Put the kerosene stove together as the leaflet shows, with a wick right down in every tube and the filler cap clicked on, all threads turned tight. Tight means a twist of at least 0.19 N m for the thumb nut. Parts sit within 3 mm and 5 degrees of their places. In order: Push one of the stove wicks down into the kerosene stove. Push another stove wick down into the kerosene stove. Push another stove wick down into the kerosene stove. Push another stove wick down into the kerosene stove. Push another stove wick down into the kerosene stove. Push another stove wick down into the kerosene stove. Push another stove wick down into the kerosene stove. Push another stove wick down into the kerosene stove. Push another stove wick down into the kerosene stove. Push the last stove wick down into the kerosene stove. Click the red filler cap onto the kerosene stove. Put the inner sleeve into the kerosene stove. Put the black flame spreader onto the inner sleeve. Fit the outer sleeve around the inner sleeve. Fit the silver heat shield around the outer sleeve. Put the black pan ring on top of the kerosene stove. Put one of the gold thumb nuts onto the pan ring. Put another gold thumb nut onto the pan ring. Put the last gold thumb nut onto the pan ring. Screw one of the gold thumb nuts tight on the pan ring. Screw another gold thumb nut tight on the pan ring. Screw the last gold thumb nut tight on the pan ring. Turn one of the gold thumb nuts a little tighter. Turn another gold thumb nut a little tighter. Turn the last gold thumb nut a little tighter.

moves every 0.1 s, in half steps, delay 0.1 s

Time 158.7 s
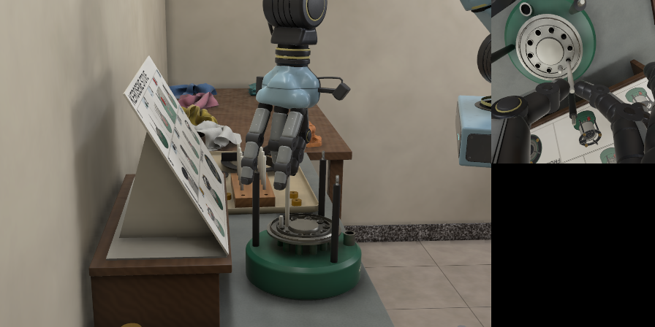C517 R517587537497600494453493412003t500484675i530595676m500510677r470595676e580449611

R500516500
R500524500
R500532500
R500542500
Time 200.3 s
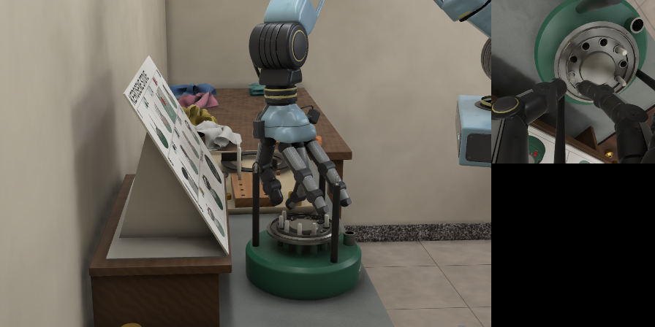C517 R516604550504600495567493426014t500480676i530621660m500517678r470621660e561463628

R469412567t500498500
R458438594m500502500r500502498
R456464613
R460482621r500501499
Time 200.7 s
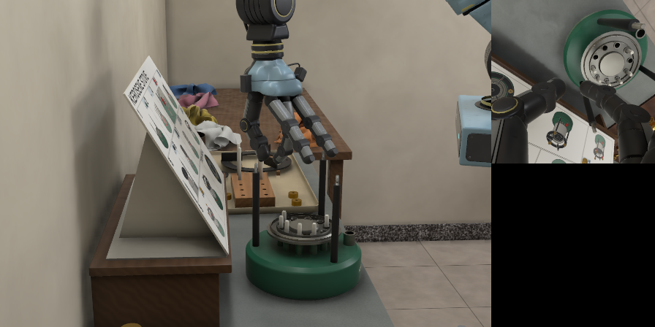C517 R509587565504600494567493427017t500479676i530625657m500519678r470624657e571455638

R473496623501498498500e522500567
R487510626e523500565
R498522627e525498562
R506528623
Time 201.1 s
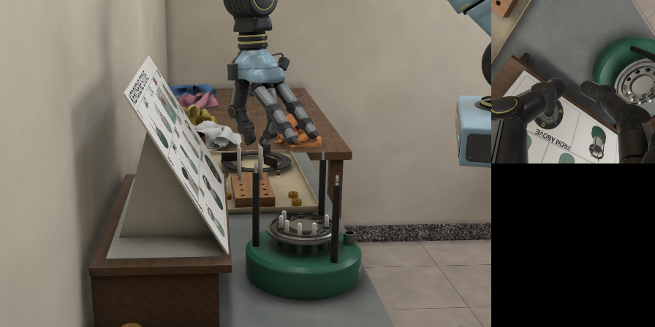C517 R504587592505600494568493427018t500478676i530625657m500519678r470624657e576455653

R507532622
R509534623
R508532624500498500500
R509532623
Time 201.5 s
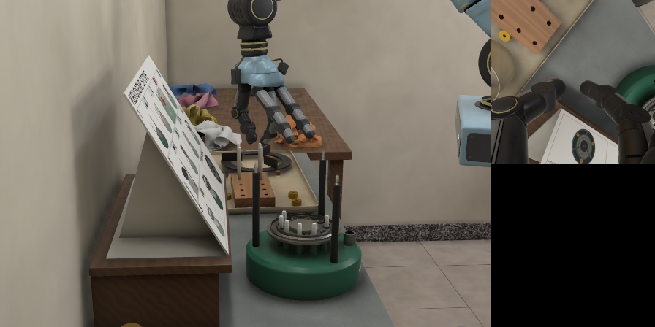C517 R505594618505600495568493427018t500478676i530625657m500519678r470624657e581455665

R507532622
R507532622
R509532623
R510532619
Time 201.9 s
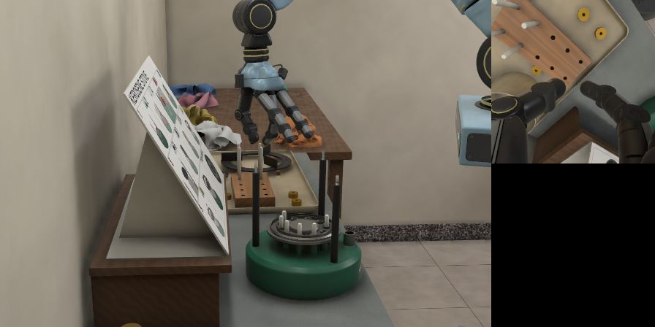C517 R506601645505600494569492428018t500478676i530625657m500519678r470624657e586458678

R506526600
R506518575502498501500
R502510540
R500504513
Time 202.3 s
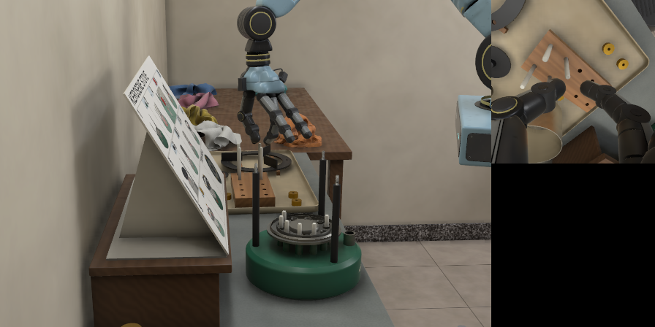C517 R507606664505600494570493429018t500478676i530625657m500519678r470624657e589462688

R500500500
hold
hold
hold
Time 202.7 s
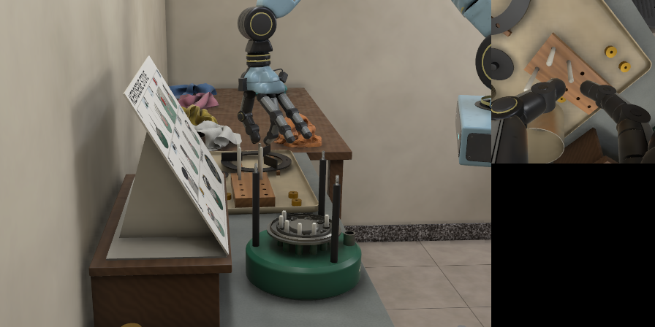C517 R507606665504600495570493429018t500478676i530625657m500519678r470624657e590462688

R498514499
R500528500t500501500m500498500
R500534500t500502500m500497499r500500501
R501528498t500505498i500497503m500492497r500497503
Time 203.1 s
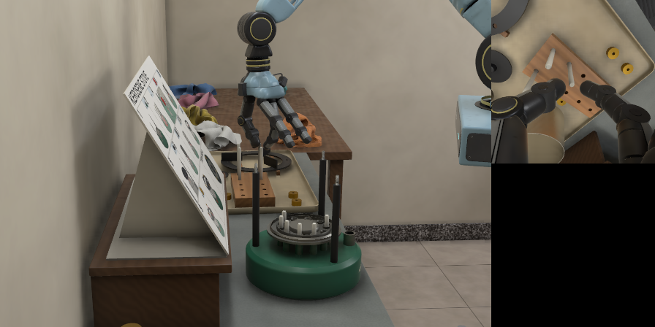C517 R507610665505600495570493429017t500478676i530625657m500518678r470624657e588463689

R501516498t500502500i500500499m500498500r500500501
Rt500504500m500497501
Rt500503501i500502498
Rt500503501m500496501
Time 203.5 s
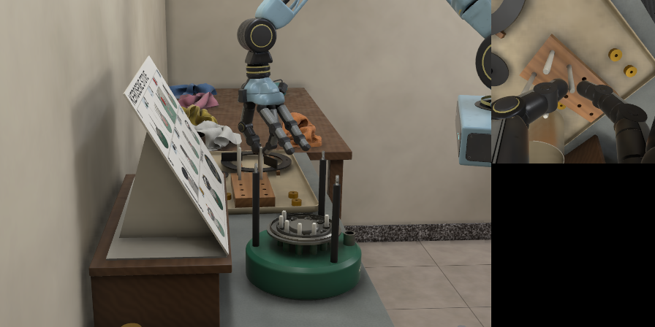C517 R507613665505600495570493429009t500482675i530620661m500514678r470624657e586465689

Rt500504500m500495500
Rt500505500m500494500
Rt500502499m500496498r500499501
Rt500505498i500500499m500492496r500495504
Rt500507496i500495504m500488493r500493506
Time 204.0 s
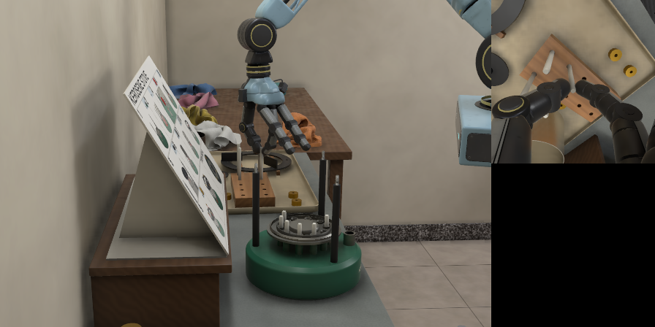C517 R507613665504600495570493429004t500485676i530621660m500512679r470624657e586465689

R500498500i500493506m500489495r500492506
R500486500t500508497i500494505m500488495r500492506
R500470500i500495503r500492506
R500442497i500496503r500492505
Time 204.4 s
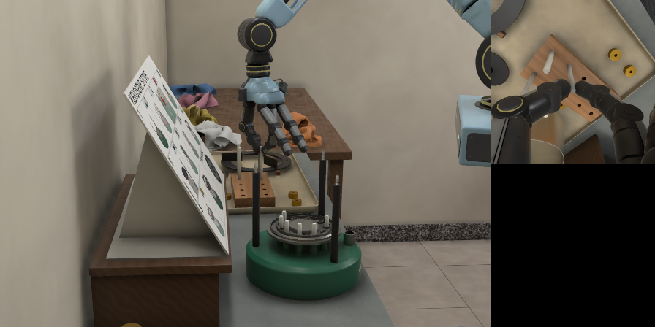C517 R507612665504600495570493429003t500485675i530613666m500511678r470616664e587465689

R500422487i500498501r500492505e535468484
R505422451501494498500i500501499r500492505
R507438412501486498500r500492505
R506456384500482500500i500497502r500492505
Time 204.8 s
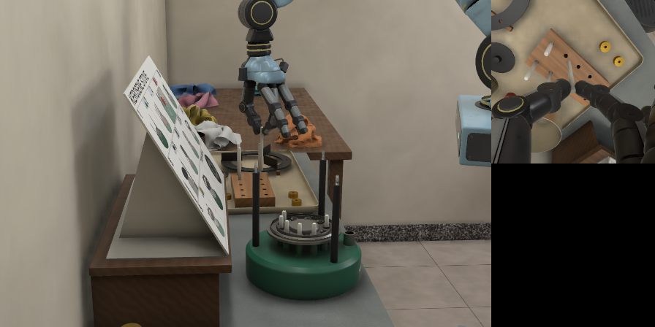C517 R508598661504600495571494430003t500485676i530608670m500511678r470606670e593458685

R508470378498482499500i500495503r500493503
R511476377498482499500
R508478375498482499500
R509476373498482499500i500498501r500498501
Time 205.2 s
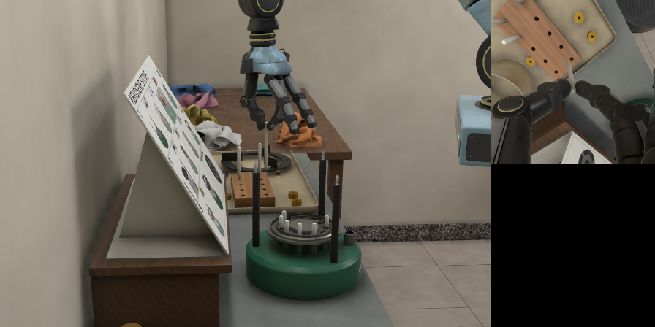C517 R510590635505600496579494440003t500485676i530604673m500511678r470597675e592452674

R509476376498482499500
R509476376500482500500
R508476375500482500500i500498501
R509476373498482499500
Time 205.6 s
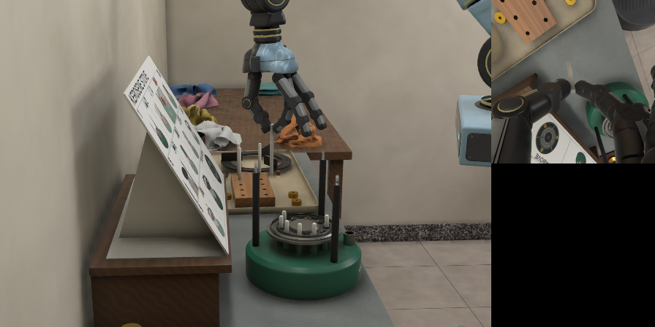C517 R513584605506600498588494452003t500485676i530602673m500511678r470595676e585450660

R511476375498482499500
R514478377497482500500
R518480375499482502500
R528484378500484500500i500498501
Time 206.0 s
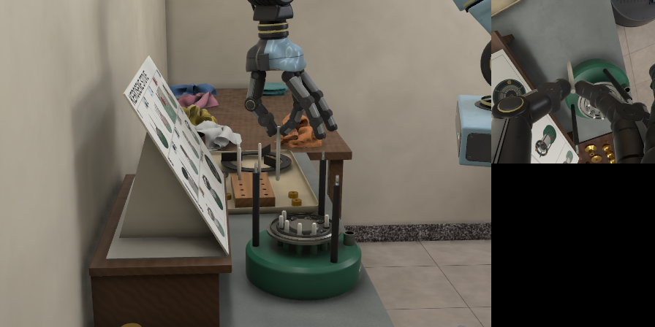C517 R515579578507600498593493465003t500485676i530601674m500511678r470595676e579451649

R540490379498486499500e472510448
R550494385498488499500e478508450
R556500391499490502500e481504445
R553510402499492502500
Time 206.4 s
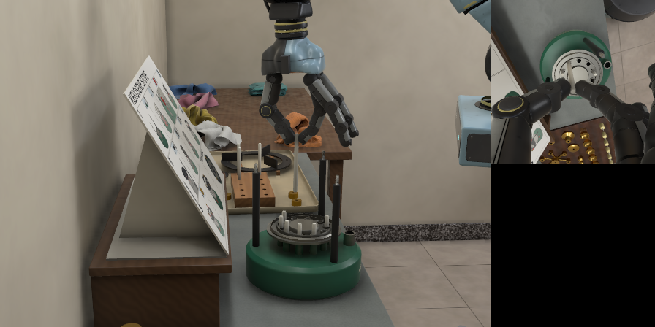C517 R523578556507600499596493473003t500485676i530599675m500511678r470595676e575453640

R545524421498494499500
R529542452
R514550478
R505536494
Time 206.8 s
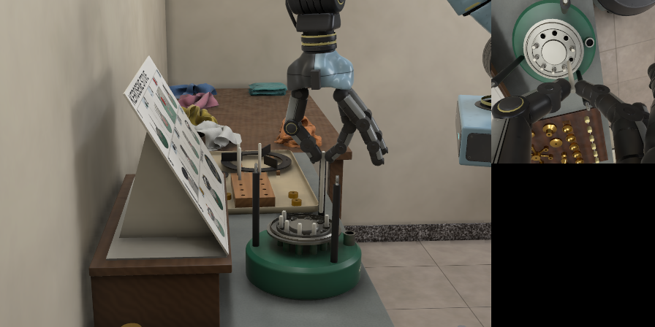C517 R533583539507600499597493477003t500485676i530599675m500511678r470595676e570455630

hold
R500500503499500502500
hold
hold
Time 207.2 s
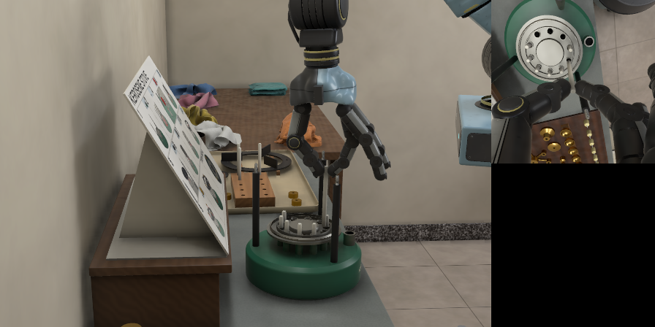C517 R534587538507600499597493477003t500485676i530599675m500511678r470595676e568457628

R500500503
R500504503
R500510503
R500514500
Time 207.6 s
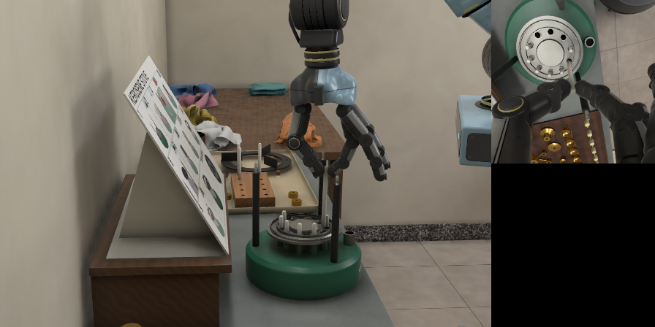C517 R533588538507600499597493477003t500485676i530599675m500511678r470595676e567457628

R500520500
R502528501
R501542498
R501552498
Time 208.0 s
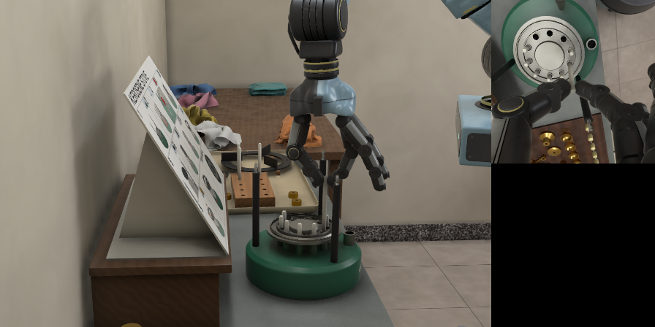C517 R533593538507600499597493477003t500485676i530599675m500511678r470595676e566459627

R500560500
R500562500
R500562500
R500554500t500506498m500491497
